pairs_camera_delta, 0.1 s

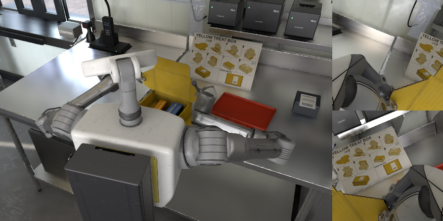R 159 -84 1404, -43 2 90, 84 -34 41, 0, tips 18 44 134, 26 56 136, 6 59 135, -11 48 129. L -121 -173 1521, 82 42 38, 5 62 -78, 0, tips 17 -44 134, 27 -58 137, 7 -57 134, -11 -48 130. Base. Camera 973, -1 -78 -62

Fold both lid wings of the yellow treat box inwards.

R: position x=-4 y=-1 z=+2 rotation rx=-0.2 ry=+0.2 rz=+0.0 grip=+1 thumb thumb_x=+3 thumb_y=+28 thumb_z=-13 index index_x=-6 index_y=-18 index_z=-8 middle middle_x=+0 middle_y=-10 middle_z=-5 ring ring_x=+0 ring_y=+0 ring_z=+0 | L: position x=+4 y=+2 z=-1 rotation rx=+0.1 ry=+0.7 rz=+0.4 thumb thumb_x=+2 thumb_y=-30 thumb_z=-14 index index_x=-7 index_y=+22 index_z=-10 middle middle_x=-1 middle_y=+7 middle_z=-4 ring ring_x=+0 ring_y=-1 ring_z=+0 | base forward=+0 left=+0 turn_left=+0.0
